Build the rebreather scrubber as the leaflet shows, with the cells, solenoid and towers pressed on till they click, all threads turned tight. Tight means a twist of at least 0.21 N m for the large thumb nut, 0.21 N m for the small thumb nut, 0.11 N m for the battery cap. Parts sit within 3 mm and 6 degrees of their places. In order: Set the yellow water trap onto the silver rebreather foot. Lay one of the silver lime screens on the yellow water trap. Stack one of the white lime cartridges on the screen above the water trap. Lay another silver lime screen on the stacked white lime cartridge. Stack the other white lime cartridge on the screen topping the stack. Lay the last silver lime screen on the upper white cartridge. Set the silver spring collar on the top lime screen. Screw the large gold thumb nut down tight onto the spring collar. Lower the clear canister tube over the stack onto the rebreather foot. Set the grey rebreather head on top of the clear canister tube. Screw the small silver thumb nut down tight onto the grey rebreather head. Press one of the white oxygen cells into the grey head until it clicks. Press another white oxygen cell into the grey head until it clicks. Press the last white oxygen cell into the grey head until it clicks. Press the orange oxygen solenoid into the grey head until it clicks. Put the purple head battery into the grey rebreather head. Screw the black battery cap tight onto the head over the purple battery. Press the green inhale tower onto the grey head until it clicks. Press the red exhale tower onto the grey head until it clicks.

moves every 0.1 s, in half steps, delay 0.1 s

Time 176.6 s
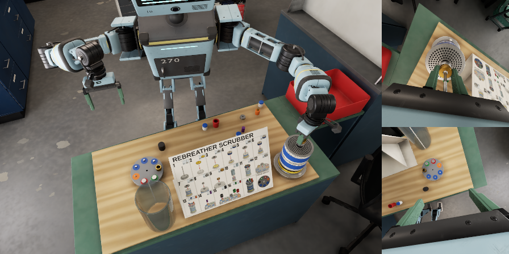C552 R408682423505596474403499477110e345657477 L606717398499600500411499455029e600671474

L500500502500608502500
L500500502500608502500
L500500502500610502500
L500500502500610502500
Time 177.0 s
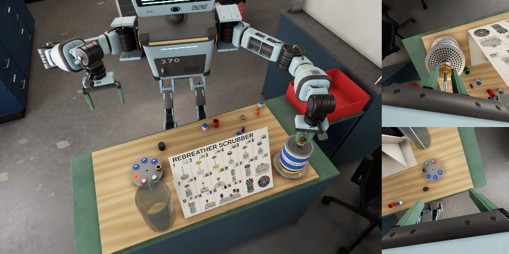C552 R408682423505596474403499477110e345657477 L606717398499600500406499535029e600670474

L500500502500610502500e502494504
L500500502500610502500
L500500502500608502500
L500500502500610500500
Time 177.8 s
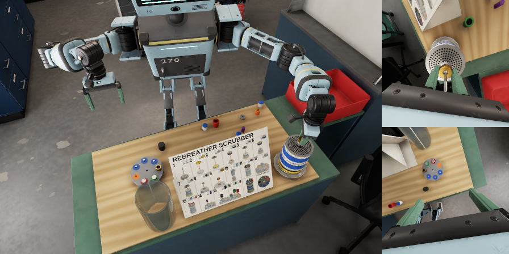C552 R408682423505596474403499477110e345657477 L606718398499600500543501591029e600670475

L500500500500608502500
L500500500500610500500e500494502
L500500500498602500500
L500500502500564502500
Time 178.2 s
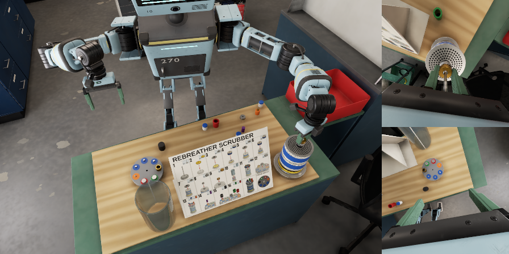C552 R408682423505596474403499477110e345657477 L606718398499600500595501532029e600669475

hold
hold
L500500500500500500500
hold
L500500500500492500510
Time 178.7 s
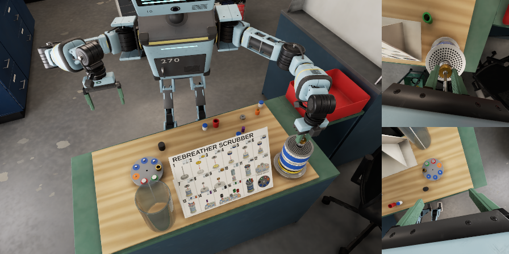C552 R408682423505596474403499477110e345657477 L606718398499600500597501523029e600669475

L500500500500454500508
L500500500500414500500
L500500500500394500500e502498502
L500500500500390500500
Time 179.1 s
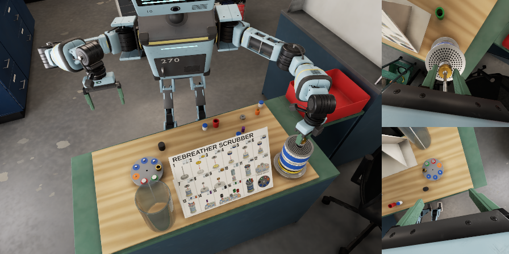C552 R408682423505596474403499477110e345657477 L606718398498600500579501562037e600670475

L500498500500390500500
L500500500500392500500
L500500500502390498500
L500500500502390498500e498496500
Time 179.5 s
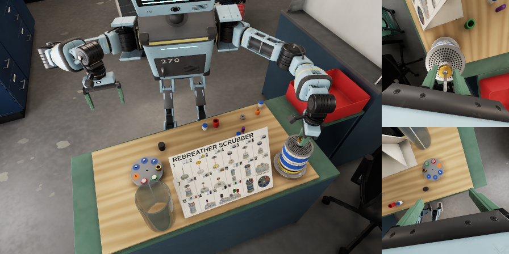C552 R408682423505596474403499477110e345657477 L606718398498600499508501600037e601670475

L498500500500390500500
L500500500500390500500
L500502500500390500500
L500500500500390500500e502498502
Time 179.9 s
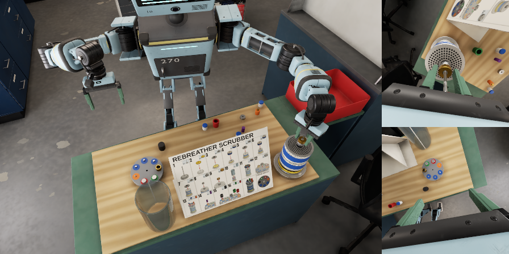C552 R408682423505596474403499477110e345657477 L606718398498600500431499573037e600670475

L500500502502392500500
L500498500502392500500
L500500500500392500500
L500500500500390500500e502498502
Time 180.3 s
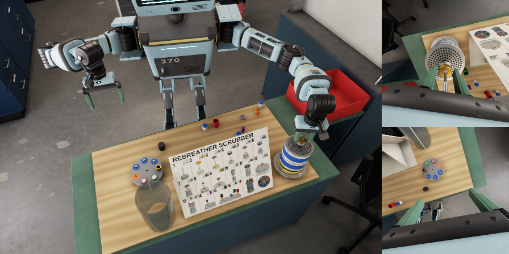C552 R408682423505596474403499477110e345657477 L606717398498600500401498489037e600671475

L502502500502390500500
L500500500500392500500
L498500500500390498500
L500500500502390500500
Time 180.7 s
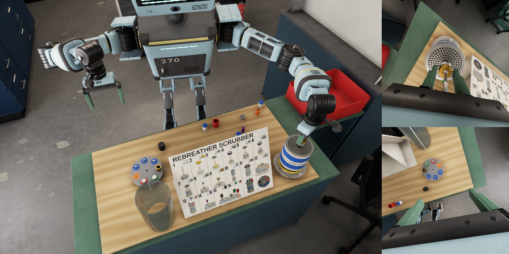C552 R408682423505596474403499477110e345657477 L606718398498600499433498426037e600671475

L500500500500390500500e500498498
L500500500500392500500
L500498500500390500500
L500502500502390500500
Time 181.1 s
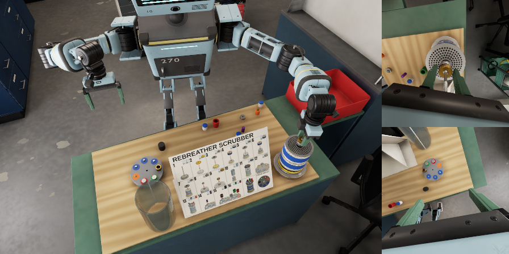C552 R408682423505596474403499477110e345657477 L606718398498600500519500402037e600671475

L500500500500390500500e502500500
L500500500500392498500
L502500500500392498500
L500500500500398500500
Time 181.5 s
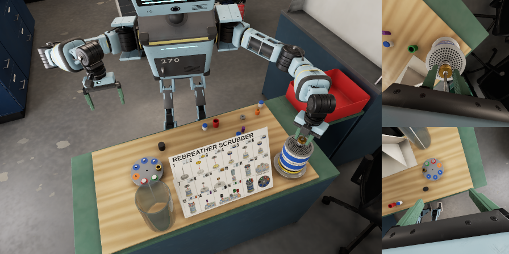C552 R408682423505596474403499477110e345657477 L606718398498600500579501439037e600672475

L500500500502436500500e498496500
L500500500500478500500
hold
L500500500500500500500
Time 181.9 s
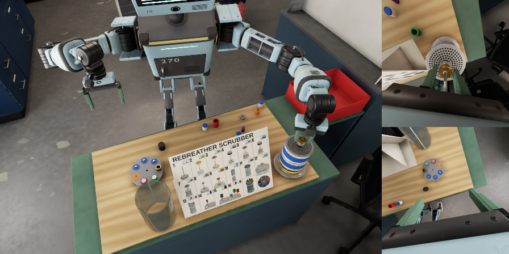C552 R408682423505596474403499477110e345657477 L606718398498600499597501474037e600672475

hold
hold
L500500500500546500487
L500500500500590500500
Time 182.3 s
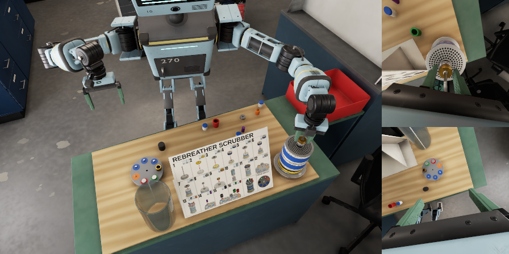C552 R408682423505596474403499477110e345657477 L606718398498600500595501470037e600672474

L500500500500604500500
L500500500500606502492
L500500500500608502500e500494500
L500500500500608500500
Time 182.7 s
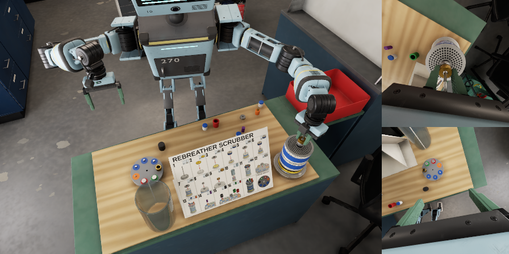C552 R408682423505596474403499477110e345657477 L606718398498600500536500407029e600671474

L500500502500606500504
L500500502500606502500
L500500500500606502500e500494500
L500500500500608502500
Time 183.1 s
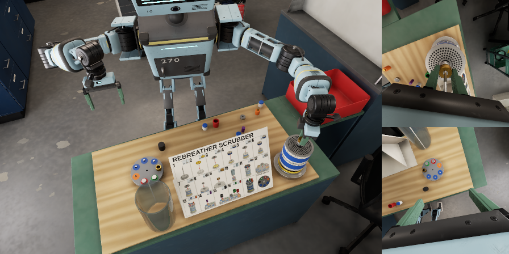C552 R408682423505596474403499477110e345657477 L606718398498600500458499409029e600671474

L500500502498608500500
L500500502498606500500
L500500502500606502500
L500500502500606502500e500496498
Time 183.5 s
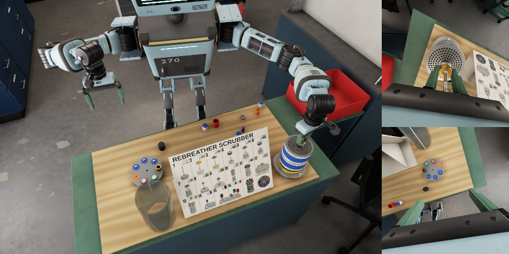C552 R408682423505596474403499477110e345657477 L606718398499600500406499467029e600671475

L500500502500606502500
L500500502500608502500
L500500502500608502500
L500500502500608502500e500496498
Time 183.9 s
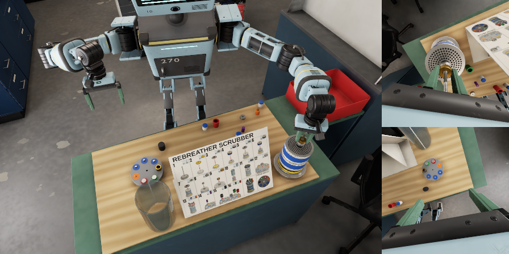C552 R408682423505596474403499477110e345657477 L606718398499600500407499536029e600671475

L500500502500606500500
L500500502500606500500
L500500502500606502500
L500500502500606502500e500496498
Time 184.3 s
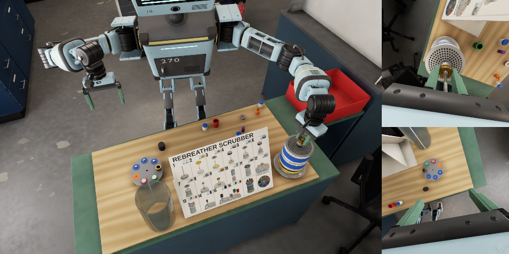C552 R408682423505596474403499477110e345657477 L606718398498600500471500596029e600670475

L500500502500606500500
L500500502500608500500
L500500500500608500500
L500500500500602500500e500492500
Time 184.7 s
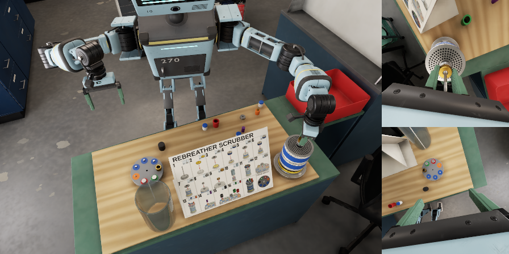C552 R408682423505596474403499477110e345656477 L606718398499600500549501587029e600670475

L500500500500582502500
L500500502500562502500
L500500500500552500500
L500500500498548500500
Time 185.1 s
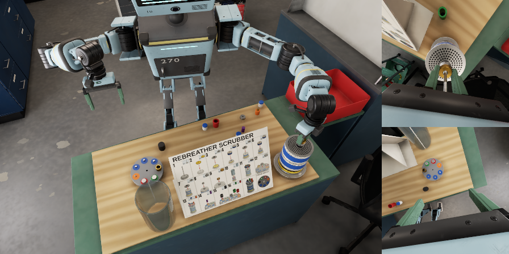C552 R408682423505596474403499477110e345657477 L606718398499600500586501551029e600669475

L500500500498548500500
L500500500500546502500
L500500500500528502500
L500500500500510500500
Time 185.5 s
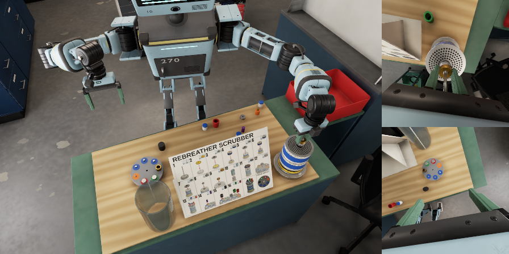C552 R408682423505596474403499477110e345657477 L606718398498600500597502523029e600669475

hold
hold
L500500500500456500510
L500500500500412500509
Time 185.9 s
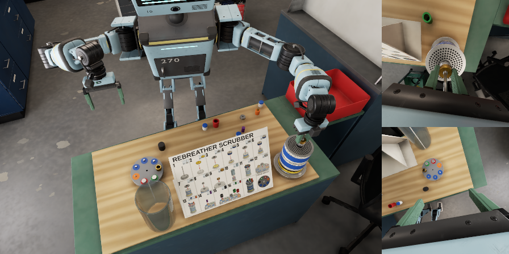C552 R408682423505596474403499477110e345657477 L606718398498600500596502526029e600669475

L500500500500398500500e502496502
L500500500500398500500
L500498500500398500500
L500500502502396500500
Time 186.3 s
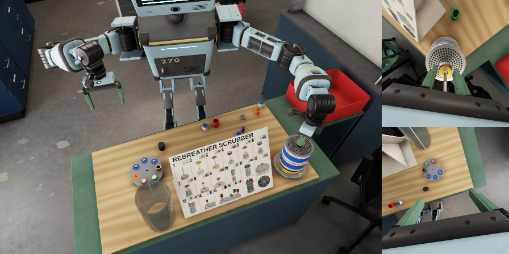C552 R408682423505596474403499477110e345657477 L606718398498600499543501590038e601670475

L500502500502396500500
L500500500500404498500e500496498
L500500500500440498500
L500498500500478500500
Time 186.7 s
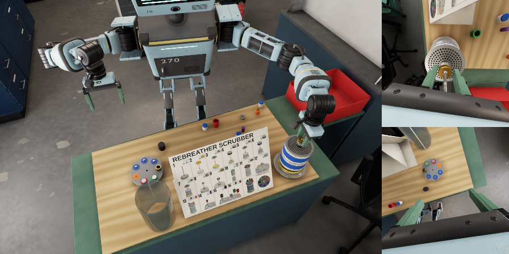C552 R408682423505596474403499477110e345656477 L606718398499600500479500598038e601669475

hold
hold
L500500498500522500486
L500500498500542500500
